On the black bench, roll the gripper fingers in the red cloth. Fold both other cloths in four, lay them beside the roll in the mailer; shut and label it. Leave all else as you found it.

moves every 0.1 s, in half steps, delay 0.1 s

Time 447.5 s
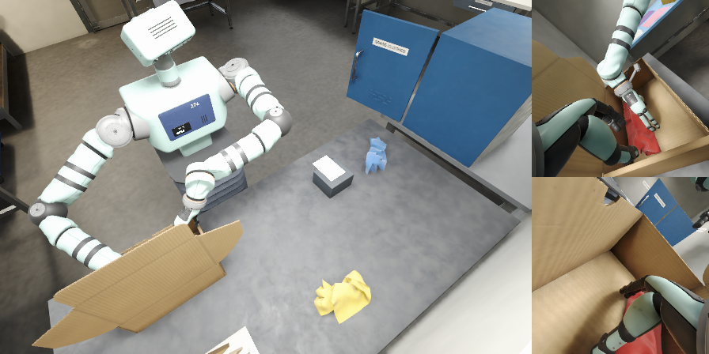C552 R403726326500600500584500555081t512490603i518587605m504588605e328658349 L427684342500600499563500578035t512484604i518437605m503437605e499635407

R505496494
R506496495
R508496494
R507496492
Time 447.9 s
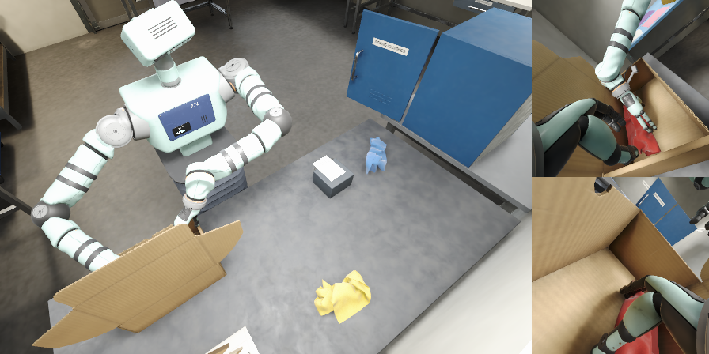C552 R404726324500600500584500554081t512490603i518587605m504588605e330659348 L427684342500600499563500578035t512484604i518437605m503437605e499635407

R507496492
R505496494
R505496494
R506496495
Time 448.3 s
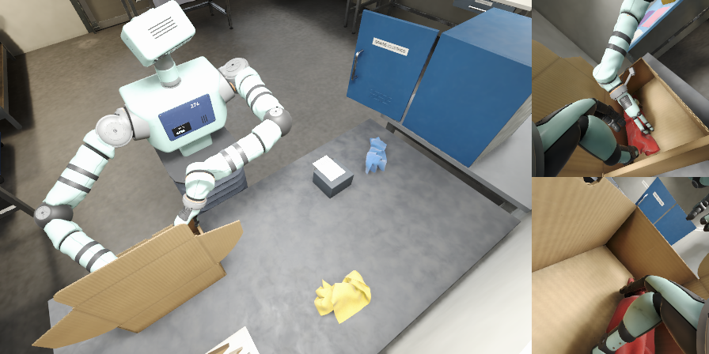C552 R405726322500600500584500554081t512490603i518587605m504588605e332659347 L427684342500600499563500578035t512484604i518437605m503437605e499635407

R506498495
R505498496
R503496498
hold
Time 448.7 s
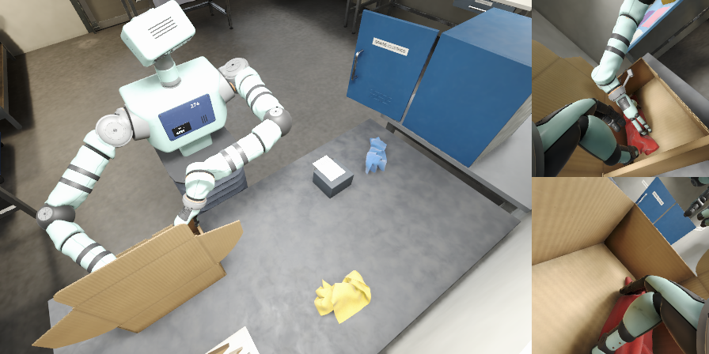C552 R406726320500600500584500554081t513490603i518587605m504588605e333660347 L427684342500600499563500578035t512484604i518437605m503437605e499635407

Rm499501500
Rt499501500m499500500
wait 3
R501498502
hold
Rm501500501
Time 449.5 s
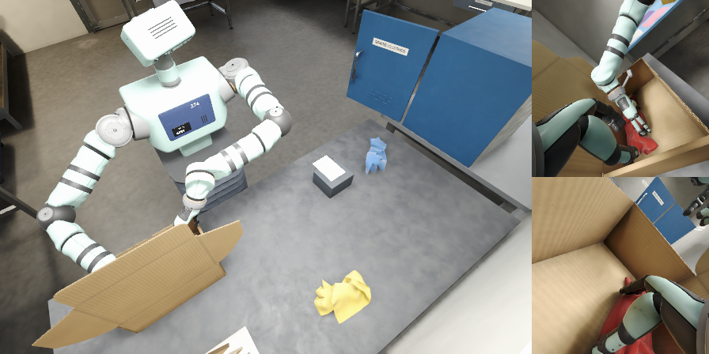C552 R406726320500600500584500554081t513491603i518587605m504589606e333660347 L427684342500600499563500578035t512484604i518437605m503437605e499635407

hold
Rt499500500
hold
R501496502
R501496502499500498500t499500499m499500499
R502496499496498498500
R503496498495498496500
R505496496494498495500t498499499
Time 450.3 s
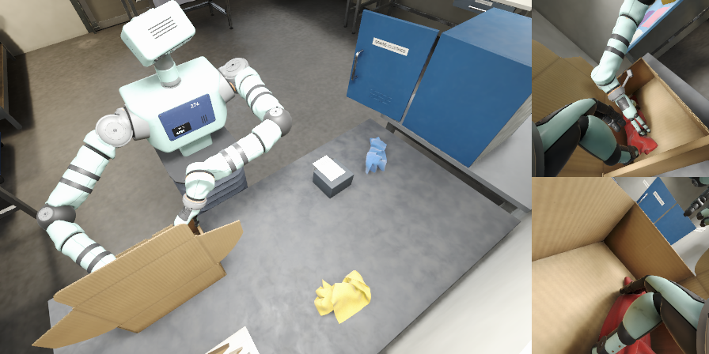C552 R407726319502600498584500555081t513491603i518587605m503589605e333660347 L427684342500600499563500578035t512484604i518437605m503437605e499635407

R505496496492498496500t498500499
R505496496492498496500t498502500
R505496496491498494500t499503501
R505496496491498494500t499504501
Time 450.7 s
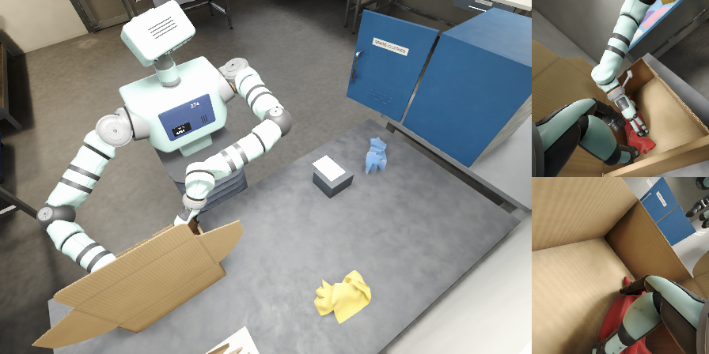C552 R408726318505600493583500556081t513491602i518587605m503589605e333660347 L427684342500600499563500578035t512484604i518437605m503437605e499635407

R505496496494498495500t498504501
R505498496494498495500
R505498496492498496500
R505496496494498495500t497501500
